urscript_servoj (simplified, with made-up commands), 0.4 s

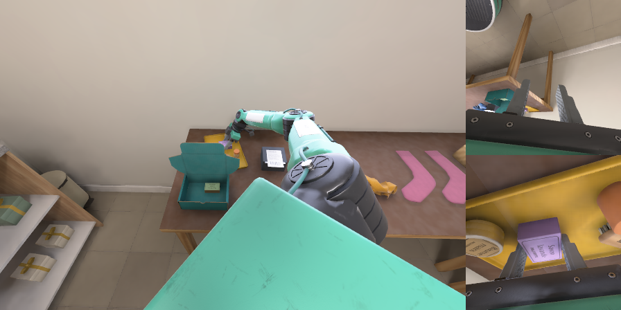R joints 45 61 -65 45 120 -56 -83, 612 -642 23, 35 37 -86, -72 69 0, 50. L joints 53 45 -42 73 93 -90 -71, 678 326 229, 1 -57 -82, 100 1 0, 40. Torso joints 748. Base. Head -52 46. Camera 105 -64 740, 42 -54 -73, -79 -62 0
right: servoj([0.7880, 1.0566, -1.1333, 0.7910, 2.0863, -0.9765, -1.4409])
right: rq_move(140)
left: servoj([0.9291, 0.7820, -0.7279, 1.2801, 1.6212, -1.5649, -1.2475])
left: rq_move(161)
set_torso([0.748])
set_base([0.000, 0.000, 0.0000])
set_head([-0.9053, 0.8083])

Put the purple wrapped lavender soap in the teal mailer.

right: servoj([0.8274, 1.1329, -1.1659, 0.8988, 2.0828, -0.9843, -1.3729])
right: rq_move(148)
left: servoj([0.9290, 0.7830, -0.7274, 1.2818, 1.6217, -1.5651, -1.2468])
set_base([0.000, 0.000, 0.0002])
